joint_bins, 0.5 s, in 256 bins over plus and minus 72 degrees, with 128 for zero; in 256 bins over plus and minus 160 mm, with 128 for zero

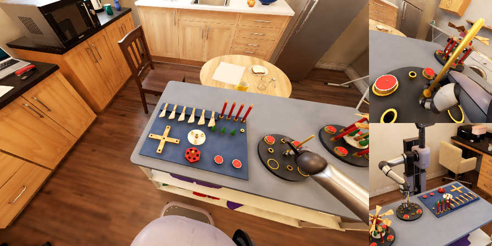R joints 81 90 76 115 -148 -55 119, 470 -391 43, 36 17 -92, 49 -87 3, 15, tips 12 22 104, 20 50 106, 4 51 105, -8 37 47. Torso joints 743. Base. Camera 122 14 607, 58 14 -81, 23 -97 0

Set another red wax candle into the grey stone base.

128 134 128 131 128 130 126 100 128 125 128 128 136 128 129 135 128 128 127 131 128 128 128 128
